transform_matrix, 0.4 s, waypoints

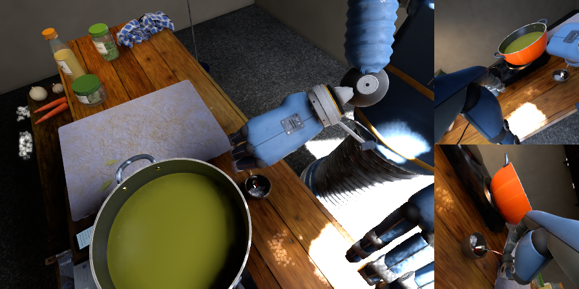R 756 -105 94, 27 -48 -83, 96 13 23, 0, tips 29 62 176, 33 85 178, 11 70 109, -18 66 97. L 643 215 189, 0 0 -100, -100 0 0, 154, tips 27 17 196, 37 -167 198, 7 -168 200, -22 -169 194. Camera 958 172 649, -24 -52 -82, -87 50 -6
right matrix: 0.003 0.964 0.267 0.756 0.866 0.132 -0.483 -0.105 -0.500 0.233 -0.834 0.094; gripper: 0.000; thumb: 0.029 0.062 0.176; index: 0.033 0.085 0.178; middle: 0.011 0.070 0.109; ring: -0.018 0.066 0.097
left matrix: -0.001 -1.000 -0.001 0.643 -1.000 0.001 0.000 0.215 0.000 0.001 -1.000 0.189; gripper: 0.154; thumb: 0.027 0.017 0.196; index: 0.037 -0.167 0.198; middle: 0.007 -0.168 0.200; ring: -0.022 -0.169 0.194

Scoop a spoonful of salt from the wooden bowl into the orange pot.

right matrix: 0.001 0.966 0.259 0.758 0.941 0.087 -0.328 -0.108 -0.340 0.244 -0.908 0.067; thumb: 0.030 0.065 0.175; index: 0.033 0.082 0.177; middle: 0.011 0.071 0.105; ring: -0.018 0.068 0.094
